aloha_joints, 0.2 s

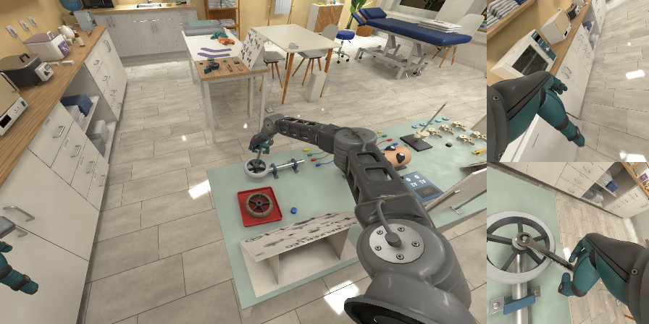R joints 47 75 -64 54 97 -47 -38, 480 -724 79, -22 -20 -95, 96 13 -25, 15, tips 18 26 107, 17 68 107, 6 44 74, -10 40 65. L joints 81 25 -62 96 49 -97 58, 600 60 390, 0 0 -100, -100 0 0, 96, tips 15 12 123, 21 -106 124, 4 -106 125, -13 -107 122. Torso joints 522. Head -60 47. Camera 200 -69 766, 35 -59 -73, -86 -51 0
[1.411, 0.431, -1.079, 1.671, 0.862, -1.698, 1.007, 1.00, 0.015, 0.012, 0.123, 0.021, -0.106, 0.124, 0.004, -0.106, 0.125, -0.013, -0.107, 0.122, 0.819, 1.304, -1.122, 0.947, 1.697, -0.821, -0.668, 0.15, 0.018, 0.026, 0.107, 0.017, 0.068, 0.107, 0.006, 0.044, 0.074, -0.010, 0.040, 0.065, 0.522, -1.039, 0.819]

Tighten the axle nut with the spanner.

[1.411, 0.431, -1.079, 1.671, 0.862, -1.699, 1.007, 1.00, 0.015, 0.012, 0.123, 0.021, -0.106, 0.124, 0.004, -0.106, 0.125, -0.013, -0.107, 0.122, 0.797, 1.184, -1.011, 0.639, 1.971, -0.903, -1.020, 0.15, 0.018, 0.026, 0.107, 0.017, 0.069, 0.108, 0.006, 0.044, 0.074, -0.010, 0.040, 0.066, 0.522, -1.036, 0.820]
